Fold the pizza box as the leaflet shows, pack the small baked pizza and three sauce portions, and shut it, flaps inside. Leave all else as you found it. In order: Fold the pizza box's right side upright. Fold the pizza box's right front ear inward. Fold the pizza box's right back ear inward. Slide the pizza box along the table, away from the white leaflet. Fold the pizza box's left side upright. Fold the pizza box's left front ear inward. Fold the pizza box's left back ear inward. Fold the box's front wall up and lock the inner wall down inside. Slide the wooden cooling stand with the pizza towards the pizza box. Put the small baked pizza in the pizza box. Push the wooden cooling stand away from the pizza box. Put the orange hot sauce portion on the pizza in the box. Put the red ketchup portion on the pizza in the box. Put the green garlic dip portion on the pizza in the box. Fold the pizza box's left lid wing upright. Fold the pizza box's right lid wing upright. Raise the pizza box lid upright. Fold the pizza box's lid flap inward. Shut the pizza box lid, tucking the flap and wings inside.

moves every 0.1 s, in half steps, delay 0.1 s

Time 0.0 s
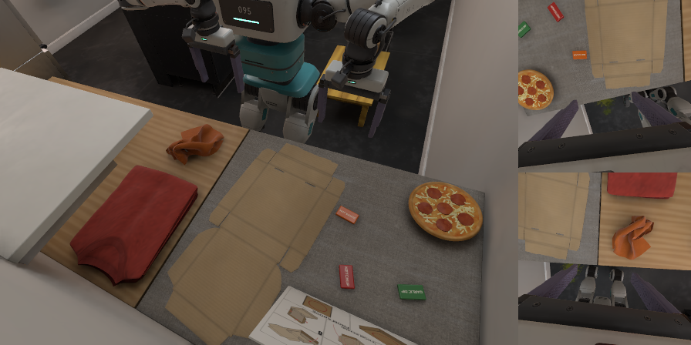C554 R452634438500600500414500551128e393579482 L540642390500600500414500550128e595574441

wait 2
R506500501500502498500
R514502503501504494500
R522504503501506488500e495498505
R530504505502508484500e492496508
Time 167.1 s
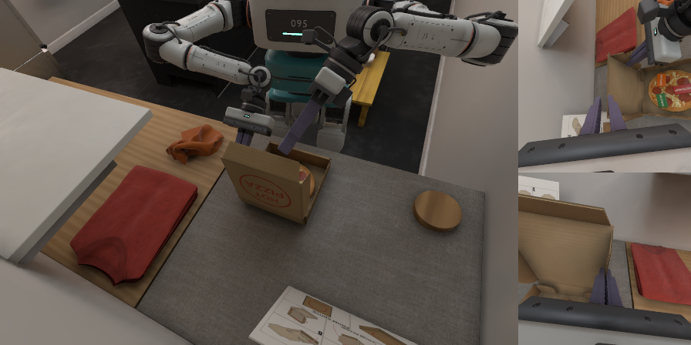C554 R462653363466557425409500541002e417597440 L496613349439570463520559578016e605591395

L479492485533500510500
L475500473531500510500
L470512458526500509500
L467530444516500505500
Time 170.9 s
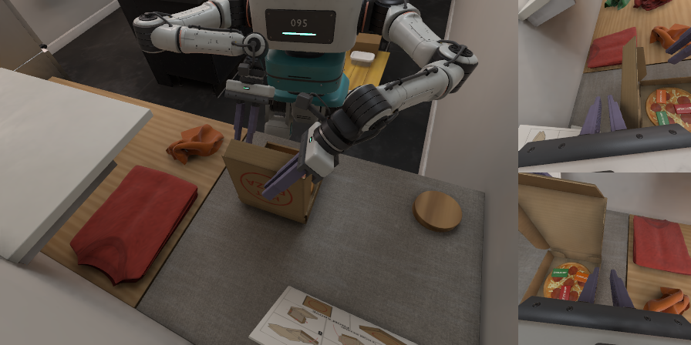C554 R467652388476577441408501538026e411593446 L486632335432572487516532593016e589602389

R500502504502500498474 L502500506
R508508532514498493500 L510496534
R515514559527496489500 L519494563502500498500
R528516567531494486500 L526492579502502496500
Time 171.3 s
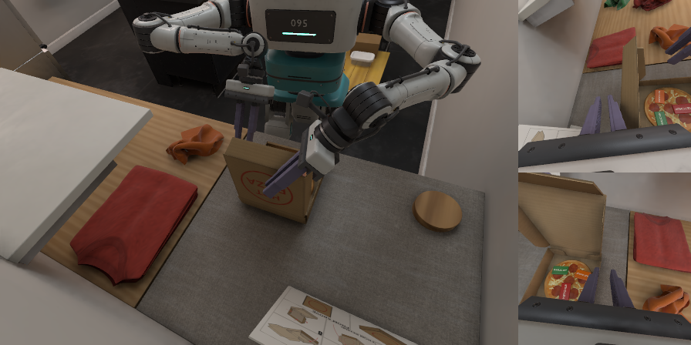C554 R468653391478580445407501538026e410593447 L487632338432572487516532593016e592602390

R539520562531492484500 L526496581502504496500
R545522560531492484500e504504494 L526508579506506494500e541492516
R549522560531492484500 L528522577508508492500
R549518558531490486500 L528532573507508490500
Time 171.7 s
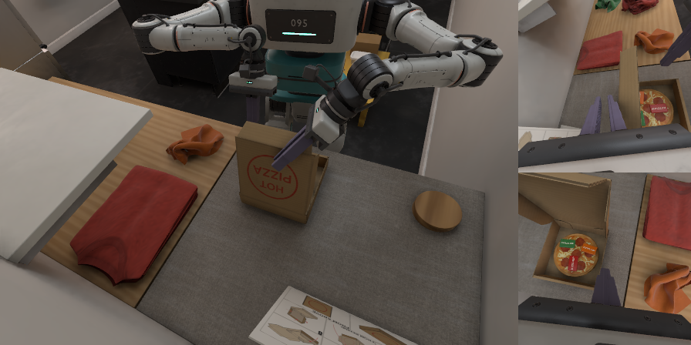C554 R476657405491593464406503533000e409594448 L493631356434574490519530594016e603601393

R549520558531490486500 L526540567507508490500
R549520558529492484500 L523544557507508490500
R545518556527492485500 L518544547507508490500
R528510535518496491500 L509526528
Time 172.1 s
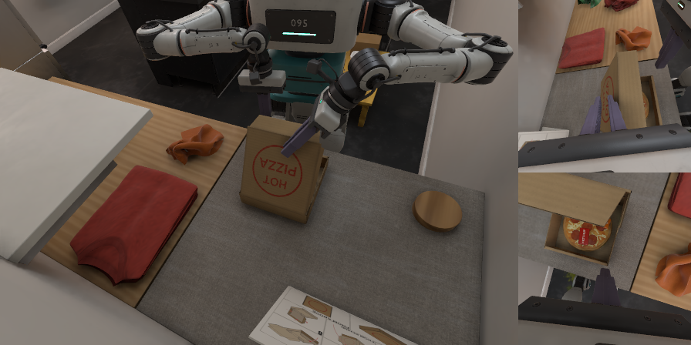C554 R487661419503599487404507528000e411598445 L499640371439580497526524594016e609603395

hold
R500500500502500500500
L500500500
R506502498498498498500 L500504502502500498500
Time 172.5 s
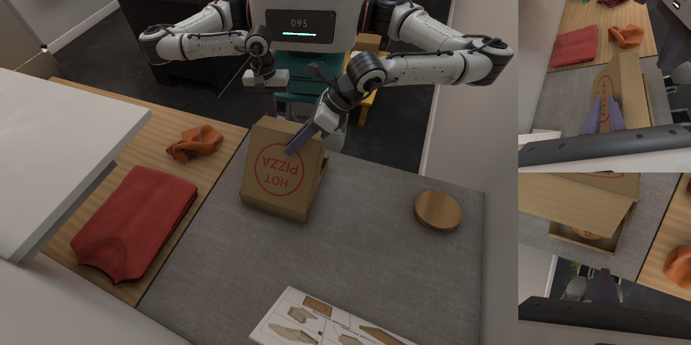C554 R490662423507600495404508526000e412600443 L500643374441581499528521593016e610604395

R535508488493498488500 L503518516504500496500
R565514479491496476500 L508536530504500494500e504504502
R579516474488496471500 L510546532506502494500e504508502
R583516474486496471500 L507546528506504494500e500510500
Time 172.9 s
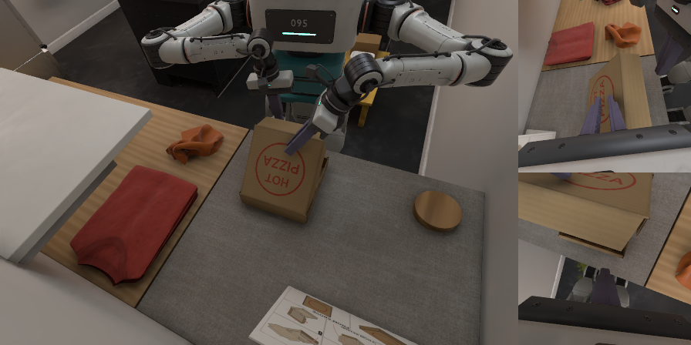C554 R498664420516598491405518524000e414603442 L501647378444583501529518594016e610605395

R583516472486494471500e511534489 L507546526504504494500e502506500
R575514474487494473500 L507542520504504496500e502512500
R545508486491498482500 L507540518504502496500
R514504493 L507536514
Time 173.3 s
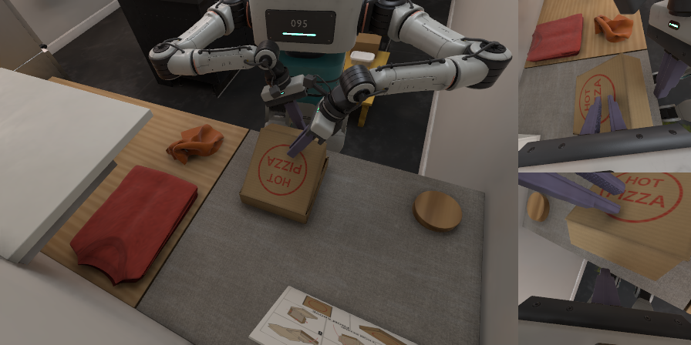C554 R516668415537591483410540517000e417611440 L502657383448585506533514594016e611607395

R493504484 L502520508
R487508473496502500500
R487518473496502502500 L500502500
R489526477496502502500
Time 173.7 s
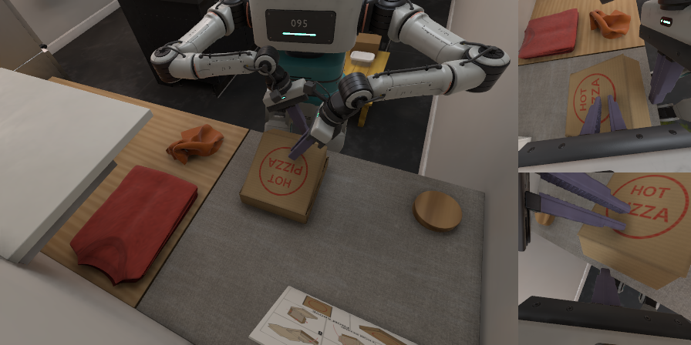C554 R516669411540590481411543517000e416613440 L503662385449586506533513594016e611609396

R491526478492504502500
R489524477488506505500 L500500500
R489520479488506507500
R489516481490506507500
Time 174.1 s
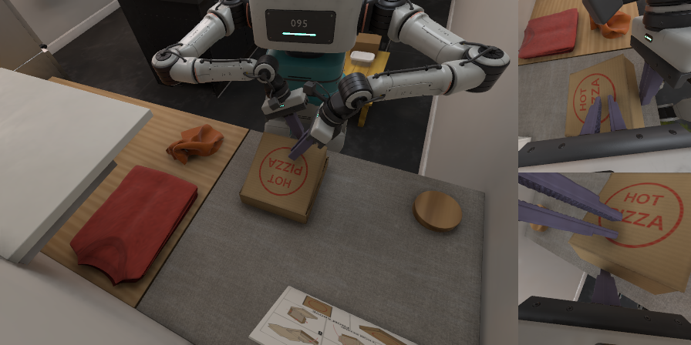C554 R514674406537589475411542517000e416616441 L503662385449586506533513594016e611609396

R493508486
hold
hold
hold
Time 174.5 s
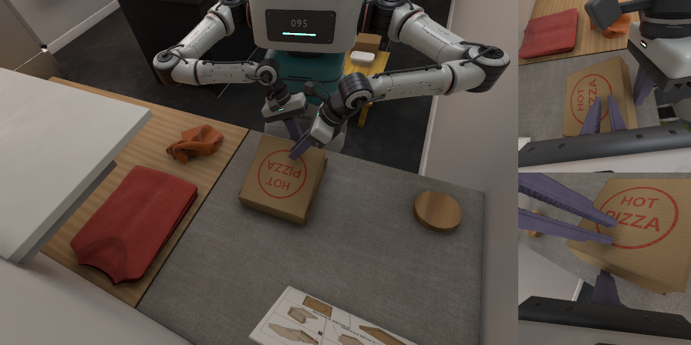C554 R513676403534589470410540518000e416616440 L503662385449586506533513594016e611609396

hold
hold
R500502502
hold
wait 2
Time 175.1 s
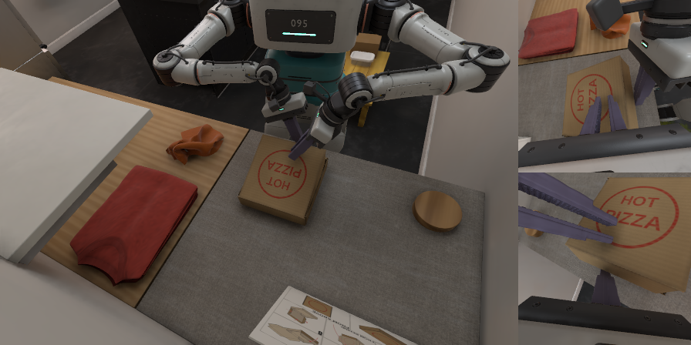C554 R513676404534589470410540518000e416616440 L503662385449586506533513594016e611609396

R496500494498500500500 L500508500
R493500488 L498516500
R491500484498502500500 L498520500
R491496482496502500500 L500524502
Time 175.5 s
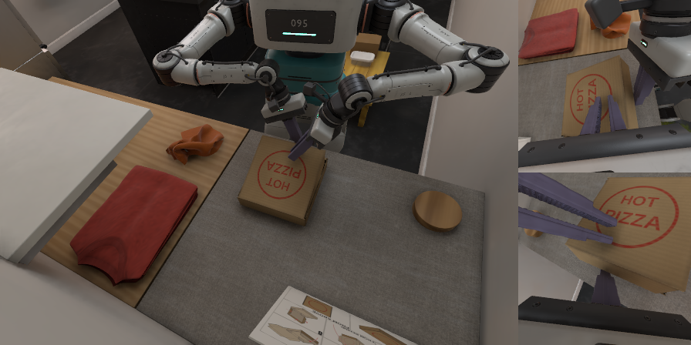C554 R512677403534589470410540517000e416617441 L503663385448585506533513594016e611610396

R493494486
hold
hold
hold
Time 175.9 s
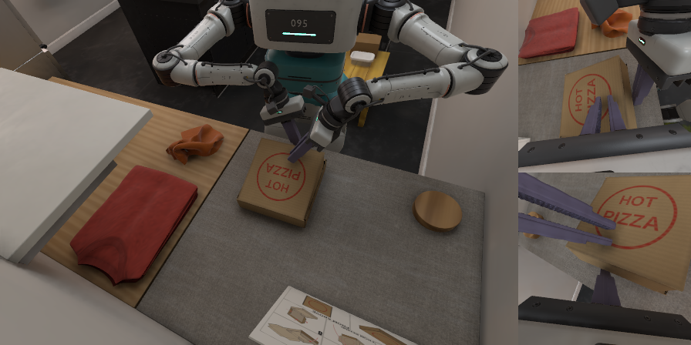C554 R511678402534589469410540517000e416617441 L502664384448585506532514594015e611610396

R495490488
R495488482 L502512508
R493488480 L502514508
R495492486 L502516508
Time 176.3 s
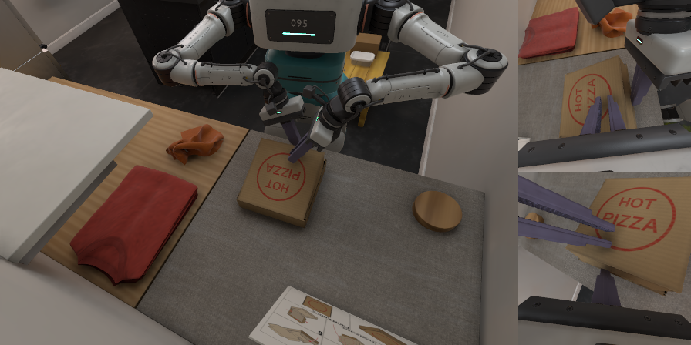C554 R511677401534589469410540518000e415617441 L503664384448585506532514594015e611611396

R497494490 L502516508
R498496492 L502516506
L502518506502500498500
R500496496 L502518508
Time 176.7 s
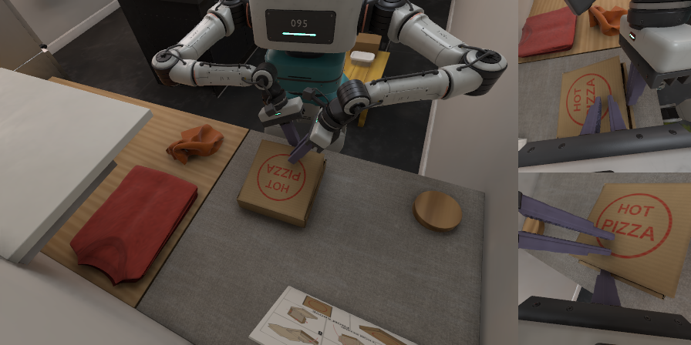C554 R510677399534589469410540517000e415617441 L503667385448585506532513594016e611611396

L502514506
L502510506
hold
hold
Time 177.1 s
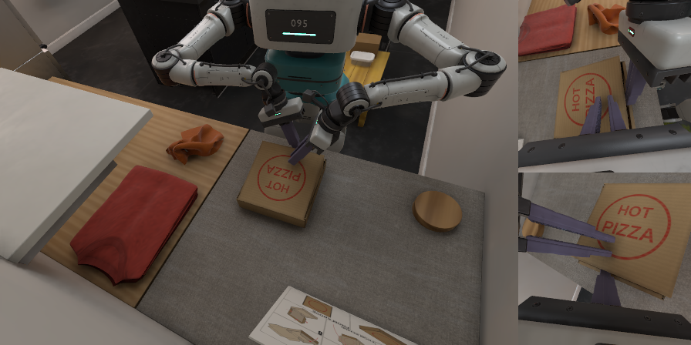C554 R510677399534589469410540518000e415617441 L503669386448585506532513594016e611612396

R502494498 L502518506
R502492506500498500500 L502530508502498498500
R505486528506494498500 L503534510
R502478546514490497500e494484504 L503532510
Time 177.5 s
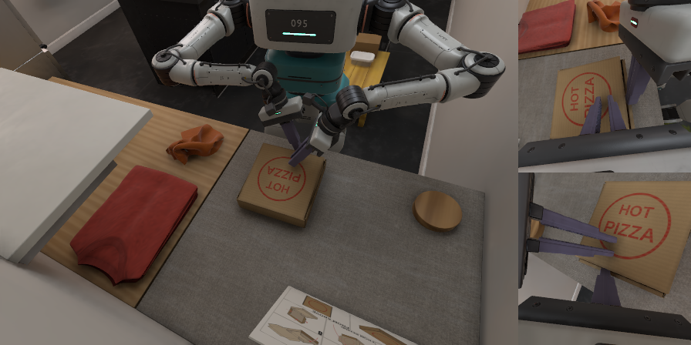C554 R510676401534589471410540517000e415616441 L503672386449586506531512594016e612613396

R479470553518494507500e490464505 L502526508500500500500
R450460547519498519500 L502524508
R438458541519500525500 L502516504
R440460537519502523500 L500506502
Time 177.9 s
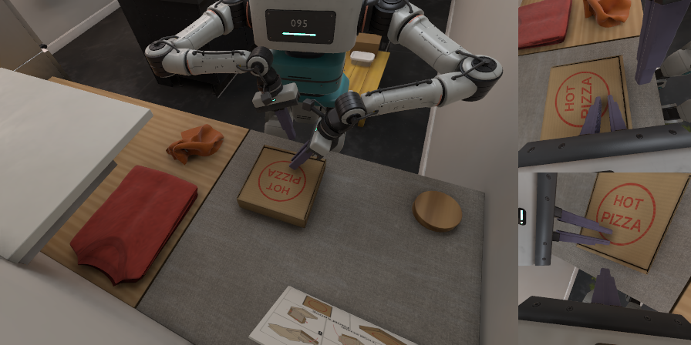C554 R503669411527595484406530519000e413610443 L504678388449586506531512594016e612616396

R463474522513502513500
R488492507504500506500
R498500500
hold
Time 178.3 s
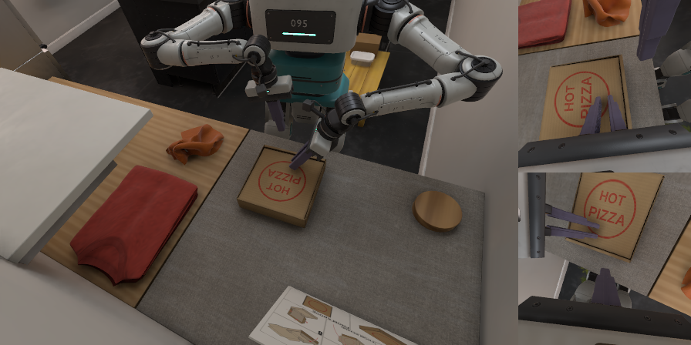C554 R497665415519598490404520521000e412604443 L504678388449586506531512594016e612616396

hold
hold
R454494506504502508540 L500478500500500500540
R407486513507504516540 L502454500500498500540
R392484512507506518540 L506442502500492494540
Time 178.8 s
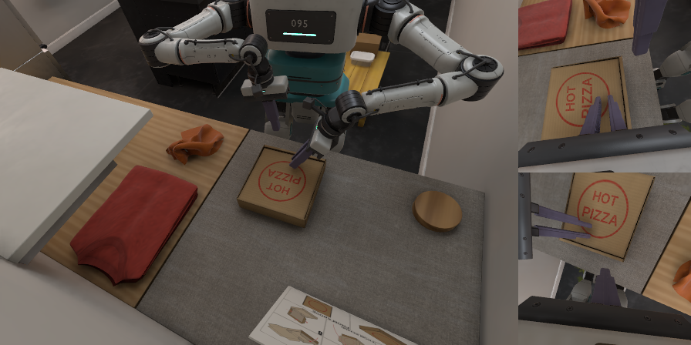C554 R490664416514599492404516523000e411603445 L504675388449586506531512594016e612615396

R394484502507506520540e466478542 L512444505499486488540e494458496
R399482477505506518540e476478533 L520456507501482484524e490454495
R412482461501506516500 L524466507501480480500
R449490473501504510500 L524470507501478480500
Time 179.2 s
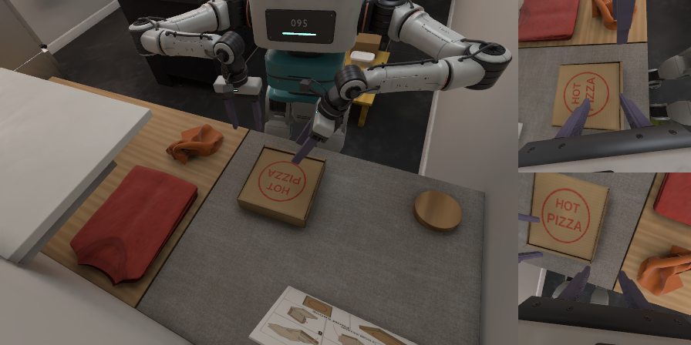C554 R467660413501600495404502528069e402599455 L507664389457590501521509597070e611607396

R484498491 L524470509501478480500
L527468511503478480500
L523470511503480480500
L514484505501488488500
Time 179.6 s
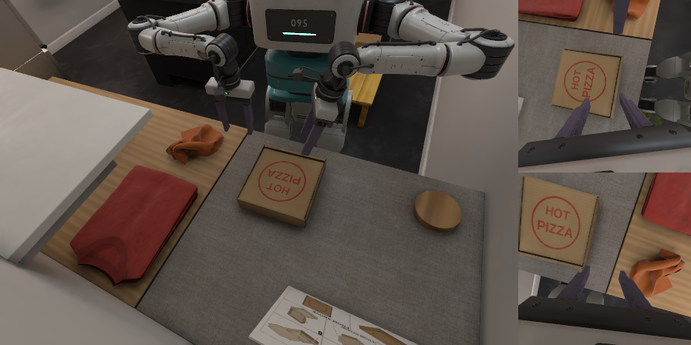C554 R462659411498600496404499529069e401598456 L513657391472596495505506600070e607599394

L504496502500496496500
hold
hold
hold
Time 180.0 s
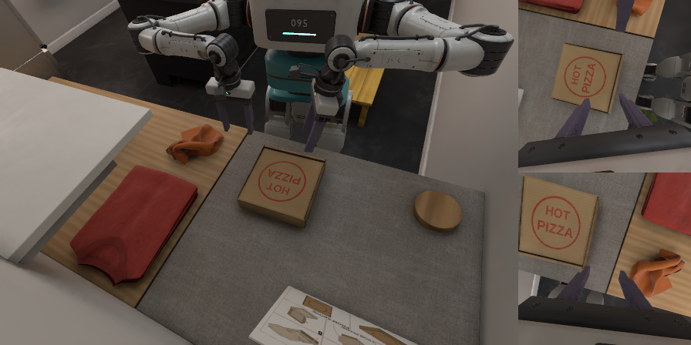C554 R462659411498600496404499529069e401598456 L514655392476597495502506600070e605597394

hold
hold
hold
hold
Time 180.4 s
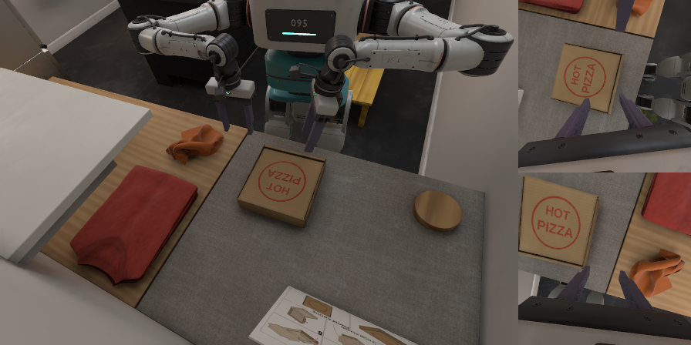C554 R462659411498600496404499529069e401598456 L514655392476597495502506600070e605597394

hold
hold
hold
hold
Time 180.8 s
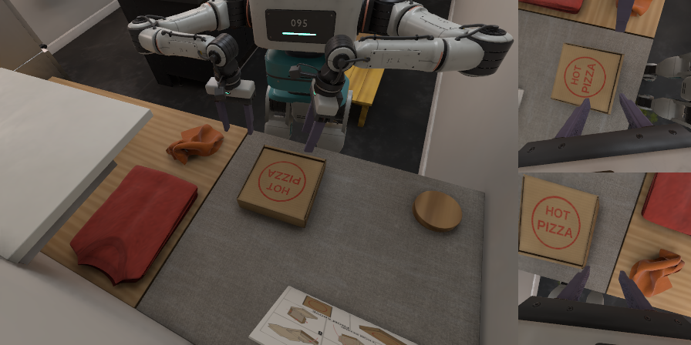C554 R462659411498600496404499529069e401598456 L514655392476597495502506600070e605597394

done
